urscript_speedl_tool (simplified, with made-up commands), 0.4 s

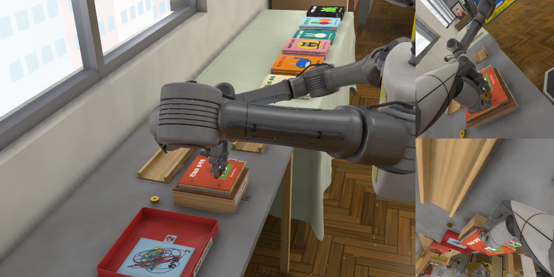R -52 748 1298, -34 -2 -94, 12 99 -7, 0, tips 18 44 132, 18 57 132, 7 48 68, -11 46 60. L -9 694 1121, 0 100 0, -27 0 -96, 16, tips 16 -33 134, 26 -65 135, 7 -65 134, -11 -47 60. Base. Camera 816, -3 47 88, 100 5 0

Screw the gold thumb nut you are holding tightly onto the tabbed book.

right: speedl(in_tool([0.000, 0.000, 0.000, 0.00, 0.00, 0.00]), a=5)
right: rq_move(255)
right: set_thumb([0.000, 0.000, 0.000])
right: set_index([0.000, 0.000, 0.000])
right: set_middle([0.000, 0.000, 0.000])
right: set_ring([0.000, 0.000, 0.000])
left: speedl(in_tool([0.000, 0.000, 0.046, 0.00, 0.00, 0.00]), a=5)
left: rq_move(252)
left: set_thumb([0.000, 0.000, 0.000])
left: set_index([0.000, 0.000, 0.000])
left: set_middle([0.000, 0.000, 0.000])
left: set_ring([0.000, 0.000, 0.000])
set_base([0.000, 0.000, 0.000])
